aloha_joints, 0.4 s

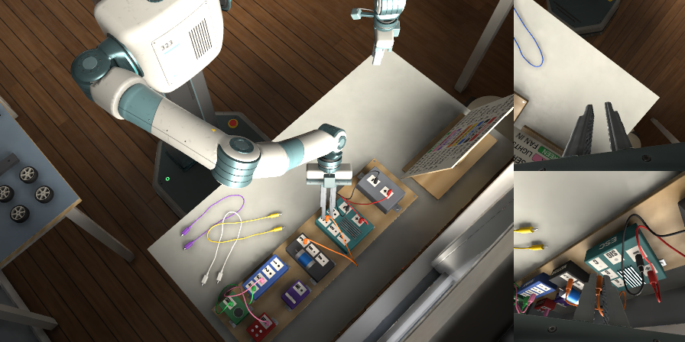R joints 90 -9 -126 79 -108 81 -39, 655 27 97, 41 -41 -82, 71 70 0, 11. L joints 94 85 -101 124 86 -83 84, 424 477 213, 0 0 -100, -70 71 0, 21. Torso joints 799. Base. Camera 937 -375 1589, -33 21 -92, 68 73 -7
[1.642, 1.480, -1.770, 2.169, 1.499, -1.456, 1.471, 0.16, 1.579, -0.161, -2.195, 1.372, -1.889, 1.408, -0.681, 0.09, 0.799, 0.000, 0.000, 0.000]

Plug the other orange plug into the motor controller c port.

[1.642, 1.480, -1.770, 2.168, 1.499, -1.456, 1.471, 0.16, 1.572, -0.163, -2.197, 1.365, -1.891, 1.406, -0.683, 0.00, 0.799, 0.000, 0.000, 0.000]
